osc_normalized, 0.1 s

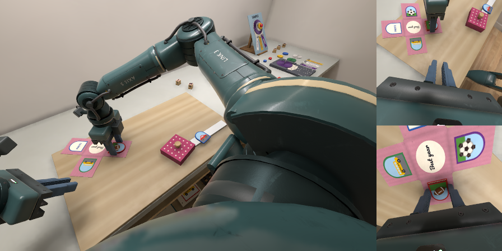R 495 -207 26, 1 1 -100, 54 -84 0, 43. L 411 -41 113, 10 -61 -79, -98 -18 1, 14. Base. Head -54 45. Camera 78 -66 483, 42 -57 -70, -80 -59 0

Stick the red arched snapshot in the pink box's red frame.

[0.000, -0.001, -0.003, 0.000, 0.000, 0.000, -0.06, 0.000, 0.000, 0.000, 0.000, 0.000, 0.000, 0.74, 0.000, 0.000, 0.000, 0.000, 0.000]
